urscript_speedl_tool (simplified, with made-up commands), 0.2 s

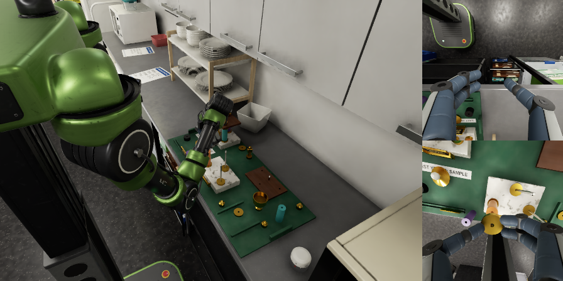R -20 685 850, -1 100 3, 68 2 -73, 24, tips 0 -21 130, 12 20 131, -12 20 131. L -377 714 1071, 0 100 0, -38 0 92, 40, tips 0 29 145, 12 -28 146, -12 -28 147. Base. Camera 1856, 0 62 78, 100 1 0

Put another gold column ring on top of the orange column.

right: speedl(in_tool([0.006, -0.008, 0.059, 0.00, -0.05, 0.00]), a=5)
right: rq_move(237)
right: set_thumb([0.000, 0.000, 0.000])
right: set_index([0.000, 0.000, 0.000])
right: set_middle([0.000, 0.000, 0.000])
left: speedl(in_tool([0.000, 0.000, 0.000, 0.00, 0.00, 0.00]), a=5)
left: rq_move(175)
left: set_thumb([0.000, 0.000, 0.000])
left: set_index([0.000, 0.000, 0.000])
left: set_middle([0.000, 0.000, 0.000])
set_base([0.000, 0.000, 0.00])
